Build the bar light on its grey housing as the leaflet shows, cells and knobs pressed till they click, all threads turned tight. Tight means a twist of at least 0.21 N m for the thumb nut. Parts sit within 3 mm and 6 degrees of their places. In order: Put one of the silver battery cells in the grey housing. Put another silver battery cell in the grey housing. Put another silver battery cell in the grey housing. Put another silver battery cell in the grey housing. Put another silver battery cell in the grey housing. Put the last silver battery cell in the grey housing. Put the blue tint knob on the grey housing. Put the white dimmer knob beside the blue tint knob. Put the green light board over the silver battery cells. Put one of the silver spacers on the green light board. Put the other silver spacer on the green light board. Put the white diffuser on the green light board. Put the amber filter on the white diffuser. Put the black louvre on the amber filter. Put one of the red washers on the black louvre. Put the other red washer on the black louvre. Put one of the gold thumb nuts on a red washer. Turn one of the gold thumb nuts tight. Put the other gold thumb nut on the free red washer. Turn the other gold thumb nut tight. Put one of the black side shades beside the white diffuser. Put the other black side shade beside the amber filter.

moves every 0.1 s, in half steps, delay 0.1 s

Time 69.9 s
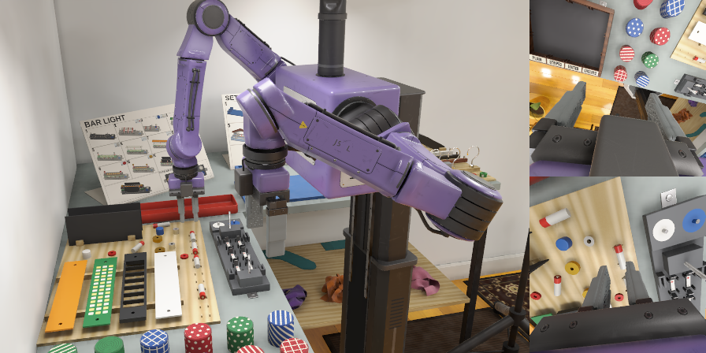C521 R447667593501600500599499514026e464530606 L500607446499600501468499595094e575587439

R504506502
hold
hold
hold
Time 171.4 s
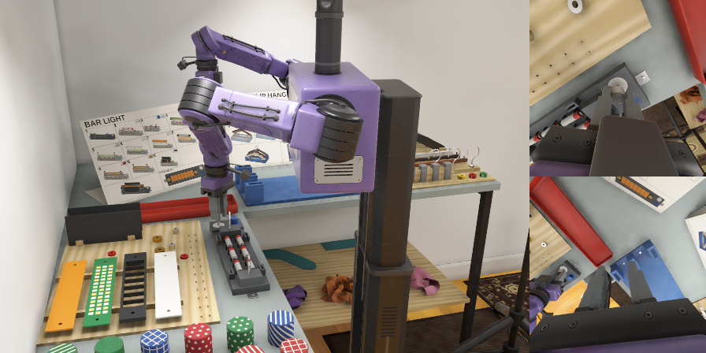C521 R455608673500600500521500598032e527585705 L466670604500600500552500586021e468569534

L502502500
L500506500
L500510500
L500510500e496520498
L500510500e494524494
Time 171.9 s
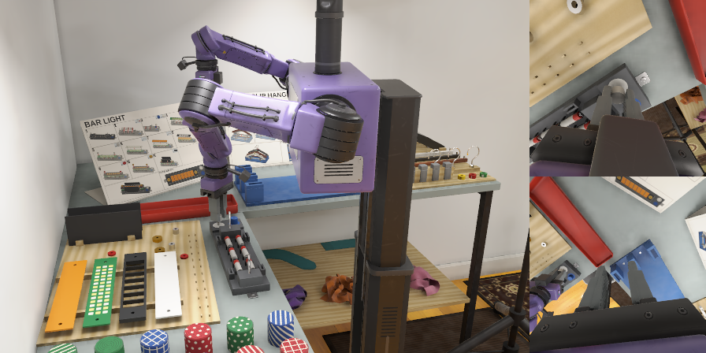C521 R455608673500600500521500598032e527585705 L466671604500600500552500585021e468569534

L502510500e494526494
L502512500e494524492
L502512500
L502514500
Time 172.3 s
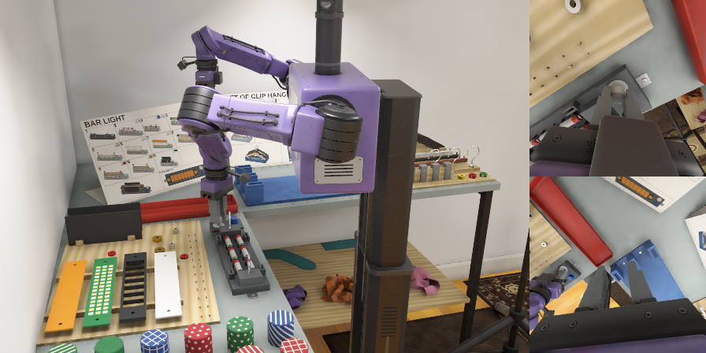C521 R455608673500600501521500598032e526585705 L466672604500600500552500586021e467572533

hold
hold
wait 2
L500504500
L500508500
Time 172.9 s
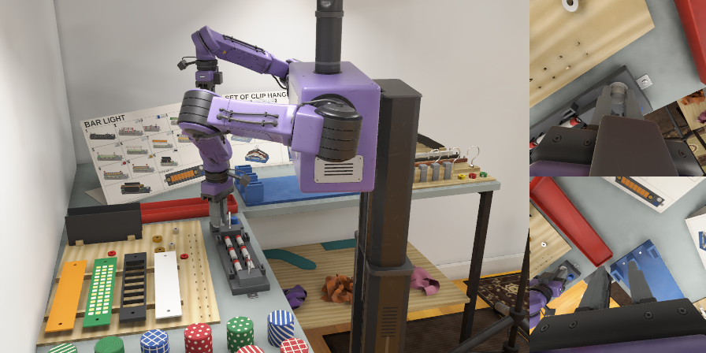C521 R455608673500600500521500598032e527585705 L466674604500600500552500586021e467574533

L500512500
L500516500
L500520500
L500524500
hold
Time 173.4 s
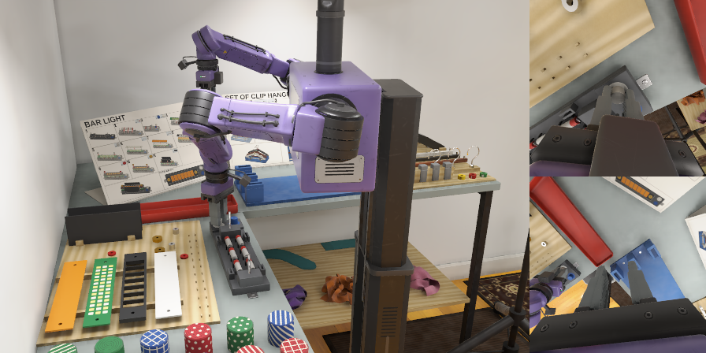C521 R456608673500600501521499598032e527585705 L466674604500600500552500586021e467574533

hold
L500514500
L500508500
hold
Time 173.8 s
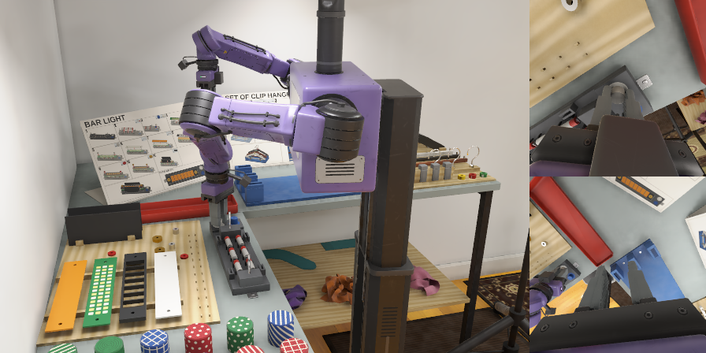C521 R456608673500600501521500598032e527585705 L466674604500600500552500586021e467574533

hold
hold
L502500500
hold
hold
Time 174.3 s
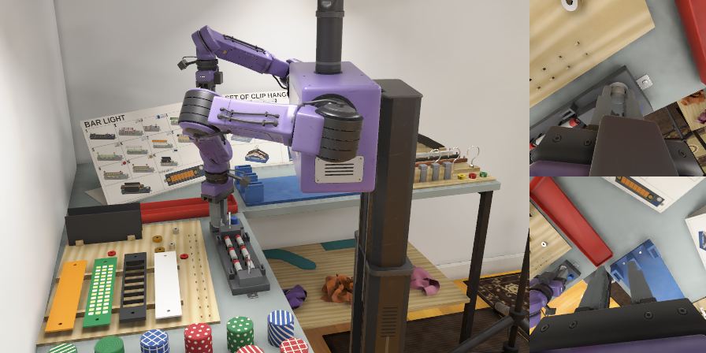C521 R455608673500600501521500598032e527585705 L466674604500600500552500586021e467574533

hold
hold
hold
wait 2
L502500500500500500540
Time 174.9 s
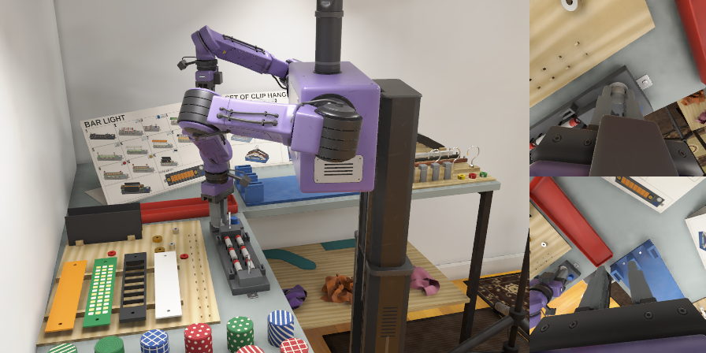C521 R455608673500600500521500598032e527585705 L466674604500600500552500586021e467574533

L502500500500500500540
L502500500500500500540
L502500500500500500511
hold
